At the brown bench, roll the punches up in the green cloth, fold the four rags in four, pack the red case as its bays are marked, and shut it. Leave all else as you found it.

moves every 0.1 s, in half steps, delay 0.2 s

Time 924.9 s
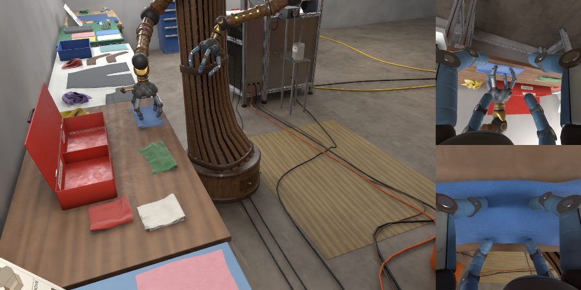C531 R399681650500600500541500591102t500439679i560500679m500560679r440500679e399572747 L470639703456579457589543488099t500560679i559500679m500441679r441500679e600550735

hold
hold
R504500491500512500500r499500501
R508500479500522500500
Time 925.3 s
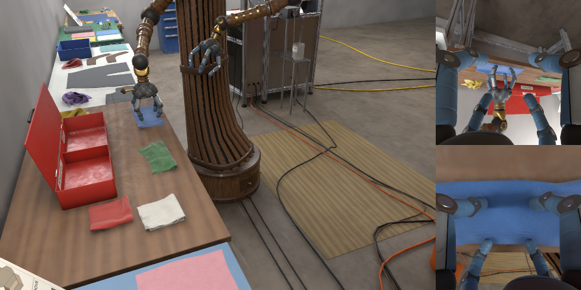C531 R399681650500600500541500591102t500439679i560500679m500561679r440500678e399572747 L470639703456579457589544488099t500560679i559500679m500441679r441500679e600550735

R509500476500526500500
R509500476500526500500
R509500476499526502500e524530481
R509500476499526502500
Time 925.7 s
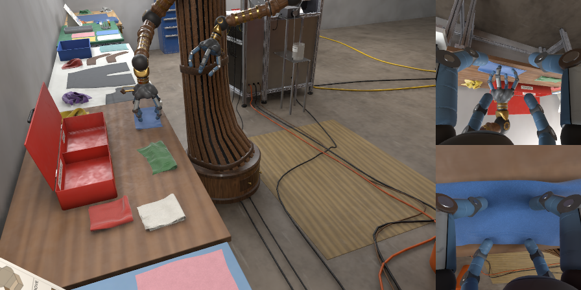C531 R400681645500600500555500584102t500439679i561500679m500561679r440501679e401575744 L470639703456579457589543488099t500560679i559500679m500441679r441500679e600550735

R509500476500528500500r498499500
R509502476500526500500
R507500475499526502500
R507500475499526502500r498498500
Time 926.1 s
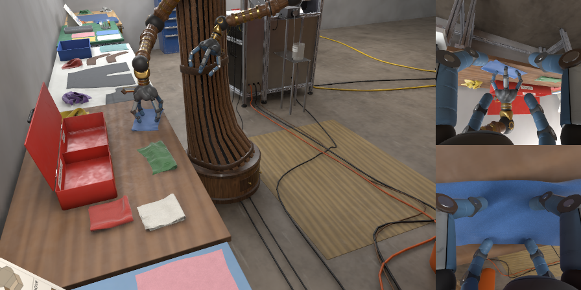C531 R402681639501600500570499571102t500439679i561500679m500561679r440501679e406581740 L470639703456579457589544488099t500560679i559500679m500441679r441500679e600550735

R509500476500526500500
R509500476500526500500
R507500475499526502500
R507500475499526502500
